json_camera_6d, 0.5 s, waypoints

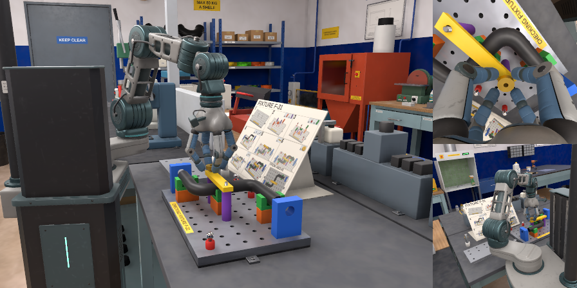R -12 56 974, 1 97 23, -33 -21 92, 36, tips 0 -27 157, 28 0 157, 0 28 157, -27 0 157. Base. Camera 401, -1 -98 -22
{"arm": {"position": [-0.012, 0.056, 0.974], "rotation": [-0.945, 0.082, -0.317, -0.327, -0.210, 0.921], "gripper": 0.036, "thumb": [0.000, -0.027, 0.157], "index": [0.028, 0.000, 0.157], "middle": [0.000, 0.028, 0.157], "ring": [-0.027, 0.000, 0.157]}, "base": [0.000, 0.000, 0.000]}

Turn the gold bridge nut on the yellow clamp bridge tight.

{"arm": {"position": [-0.012, 0.056, 0.975], "rotation": [-0.859, 0.120, -0.498, -0.512, -0.190, 0.838], "gripper": 0.034, "thumb": [0.000, -0.023, 0.157], "index": [0.023, 0.000, 0.157], "middle": [0.000, 0.025, 0.157], "ring": [-0.025, 0.000, 0.157]}, "base": [0.000, 0.000, 0.000]}
